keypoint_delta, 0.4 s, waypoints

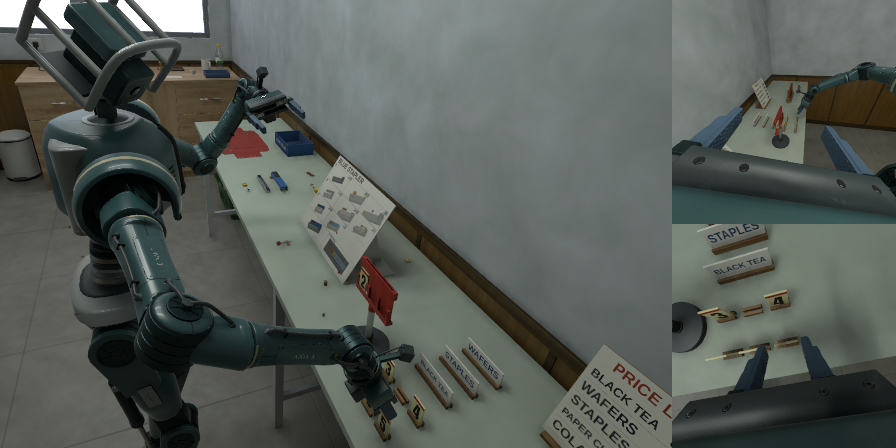R 152 736 570, 41 89 18, 40 0 -92, 47. L -120 346 1146, 57 18 -80, -82 25 -52, 110. Base. Camera 1658, 4 50 87, 100 -7 0

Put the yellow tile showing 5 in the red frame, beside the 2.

R499543499501500499500499498 L500500500 B500500500
